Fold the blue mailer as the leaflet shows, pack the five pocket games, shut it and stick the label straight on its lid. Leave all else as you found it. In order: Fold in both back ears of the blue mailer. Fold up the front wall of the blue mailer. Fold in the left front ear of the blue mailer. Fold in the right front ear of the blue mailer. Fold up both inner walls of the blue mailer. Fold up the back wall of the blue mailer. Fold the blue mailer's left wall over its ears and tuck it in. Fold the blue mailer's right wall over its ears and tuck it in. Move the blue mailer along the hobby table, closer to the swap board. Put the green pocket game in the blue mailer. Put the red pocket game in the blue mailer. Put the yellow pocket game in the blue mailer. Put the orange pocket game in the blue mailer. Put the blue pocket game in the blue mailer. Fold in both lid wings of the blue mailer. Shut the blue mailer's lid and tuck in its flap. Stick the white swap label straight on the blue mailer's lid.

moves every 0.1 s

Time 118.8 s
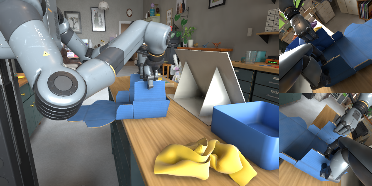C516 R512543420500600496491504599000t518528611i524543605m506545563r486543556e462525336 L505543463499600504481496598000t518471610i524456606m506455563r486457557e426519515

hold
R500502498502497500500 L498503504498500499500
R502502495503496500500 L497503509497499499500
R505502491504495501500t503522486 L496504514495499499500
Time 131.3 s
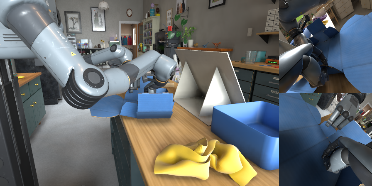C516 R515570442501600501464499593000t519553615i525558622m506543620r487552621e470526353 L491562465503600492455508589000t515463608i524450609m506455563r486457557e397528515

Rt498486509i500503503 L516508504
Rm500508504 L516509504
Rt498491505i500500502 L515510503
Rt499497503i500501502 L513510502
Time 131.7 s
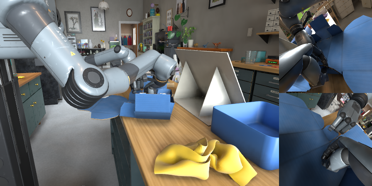C516 R515569442501600501464500593000t517544622i524556623m506549624r487552621e470525353 L495563467504600492455508589000t514464607i524451608m506455563r486457557e401528514

Ri500499501 L511509502
Ri500498501 L509508502
Ri500497501 L508507501
Rt500498500i500496500
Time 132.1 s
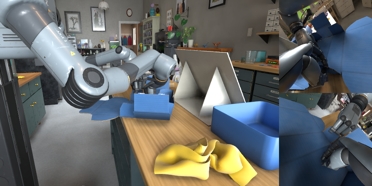C516 R515569442501600501463500593000t516543624i524554625m506551624r487552621e471525353 L497564467504600492454508589000t513464607i524451608m506455563r486457557e402528514

Rt501509497i500496498m500498499
Rt502516493i499493496m500496498
Rt505532483i499484491m500491495
R499510499t505526487i499487494m500495496r500503500 L504504501
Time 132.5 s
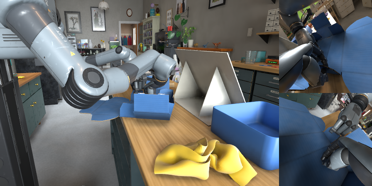C516 R515569442501600500463500593000t516545622i524553624m506550624r487552621e470525353 L497564467504600493454508589000t513464607i524451608m506455563r486457557e402528514

R500505500t502503497i500503499m500509500r499512501 L501501501
R500498499t501478502i502518501m500517501r498517500 L500500501e497502497
R499490499t501473502m500520501r498519500 L500500500e498502497
R499487500t500474502i502518501m500516500r499512499 L494500498500497500500
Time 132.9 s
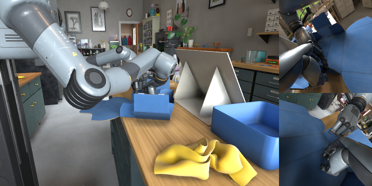C516 R515568442500600500464500593018t517531624i525566624m506565625r486568621e471525353 L497564467504600492454509589000t513463608i524451608m506455563r486457557e402528513

R500493500501500500500m500510500r499508500 L487500497500493500500
Rm500505500 L483500497500490500500
R500500501r500502500 L482501497500489500500
R500500501501500501500 L482501496500489500500
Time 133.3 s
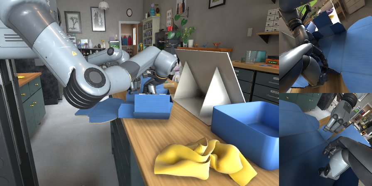C516 R515566442500600501463499593041t516518624i526576624m506575625r485576621e471525353 L489564466505600493441509580000t513463608i524451608m506455563r486457557e392529512

L483501494500490500500
R501501500501500500500 L484501493500490500500
R501501501501500500500 L484501494500489500500
L484501494500489500500
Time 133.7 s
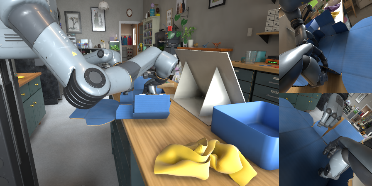C516 R515566442499600502463497593042t516518624i526576624m506575625r485576621e471525353 L482563464506600494428509569000t513463608i524451608m506455563r486457557e381531508

R500500500501500500500 L485501493500489500500
R500500500 L489501495500492500500
hold
hold
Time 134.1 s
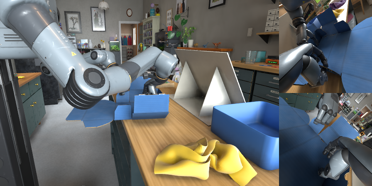C516 R515566442499600503463497593042t516518624i526576624m506575625r485576621e471525353 L479563462507600494422509562000t512463607i524451608m506455563r486457557e374531503

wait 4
L500501500
R500501501
hold
R500500500
